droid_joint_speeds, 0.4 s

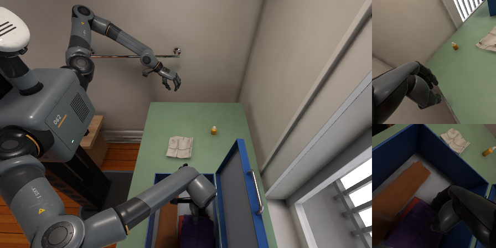R joints 71 59 -80 88 92 -71 -49, 596 -261 58, 1 -53 -85, -1 85 -53, 30, tips 17 23 124, 26 70 125, 6 70 124, -15 70 121. L joints 58 125 -93 119 -64 11 159, 449 418 142, 12 4 -99, -98 16 -12, 22, tips 17 -27 123, 25 -66 125, 6 -66 125, -14 -66 121. Torso joints 619. Base. Camera 585 -450 825, -5 65 -76, 100 5 -2

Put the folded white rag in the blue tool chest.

[-0.01, -0.01, 0.05, 0.01, 0.06, 0.02, -0.01, 0.68, 0.000, 0.000, 0.000, 0.000, 0.000, 0.000, 0.000, 0.000, 0.000, 0.000, 0.000, 0.000, 0.00, 0.00, 0.00, 0.00, 0.00, 0.00, 0.00, 0.76, 0.000, 0.000, 0.000, 0.000, 0.000, 0.000, 0.000, 0.000, 0.000, 0.000, 0.000, 0.000, 0.000, 0.000, 0.000, 0.000]
